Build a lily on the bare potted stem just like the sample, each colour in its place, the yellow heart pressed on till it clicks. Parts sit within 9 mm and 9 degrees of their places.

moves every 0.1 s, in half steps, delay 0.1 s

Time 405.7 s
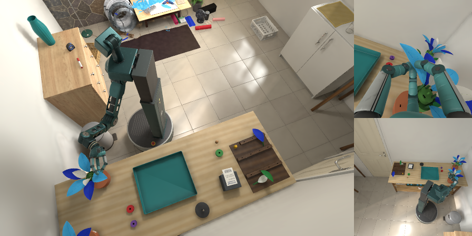C566 R379798285521517404402507480002t500492652i511506653m493504652e372828386

E637500
E654500
E666500
E672500
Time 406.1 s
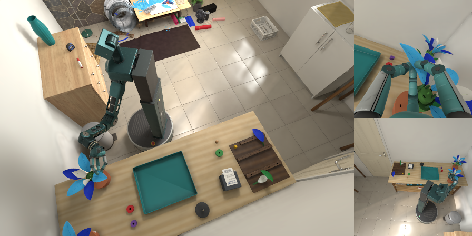C566 R379798285521517404402507480002t500492652i511506653m493504652e372828386

E672500
E665500
E653500
E634500
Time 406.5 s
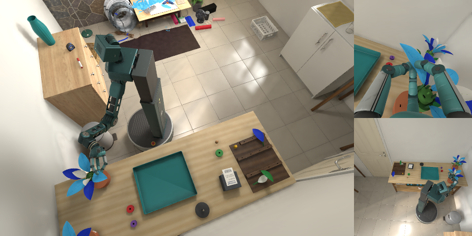C566 R379798285521517404402507480002t500492652i511506653m493504652e372828386

E611500
E584500
E554500
hold
